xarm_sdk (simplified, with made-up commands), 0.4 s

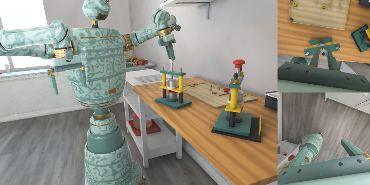R 326 -335 1080, 1 0 -100, 0 -100 0, 110. L 473 178 1141, 15 21 -97, 81 -58 1, 26. Base. Camera 1011 -642 1241, -67 68 -28, 73 68 -7
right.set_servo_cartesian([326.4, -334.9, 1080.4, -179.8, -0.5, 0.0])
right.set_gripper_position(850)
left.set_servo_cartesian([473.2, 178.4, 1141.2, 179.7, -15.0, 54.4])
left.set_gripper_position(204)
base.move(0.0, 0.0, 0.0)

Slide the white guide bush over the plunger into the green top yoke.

right.set_servo_cartesian([326.5, -334.7, 1080.4, -179.8, -0.5, 0.0])
left.set_servo_cartesian([473.2, 178.4, 1102.0, 179.8, -15.0, 54.4])
left.set_gripper_position(144)
base.move(0.1, -0.1, 0.0)
